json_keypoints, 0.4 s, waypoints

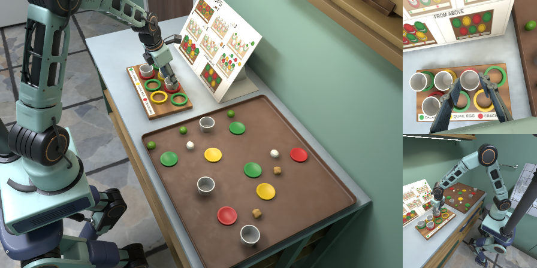R 499 272 75, 30 4 -95, 13 -99 0, 50. Base. Camera 135 -652 918, 31 57 -76, 89 -45 4
{"arm": {"points": [463.5, 267.2, 189.3, 494.9, 307.0, 75.1, 504.0, 238.0, 74.8]}, "base": [0.0, 0.0, 0.000]}

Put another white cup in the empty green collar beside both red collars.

{"arm": {"points": [463.2, 267.4, 186.8, 493.3, 313.0, 72.5, 504.0, 232.2, 72.1]}}
